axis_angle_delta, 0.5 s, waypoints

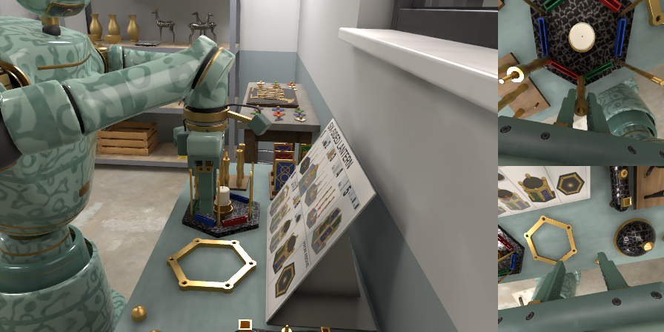R 539 -333 221, 1 0 -100, 3 -100 0, 52. L 455 39 110, 0 1 -100, -68 -73 0, 17. Base. Camera 623 -908 516, -3 92 -38, 100 4 3

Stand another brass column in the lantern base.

right position: -0.1 0.0 0.1; rotation: 0.43 0.68 0.59 0.1
left position: 0.0 0.0 -1.0; rotation: -0.97 0.13 0.19 0.4; gripper: 1.2
base: 0.0 0.0 0.0
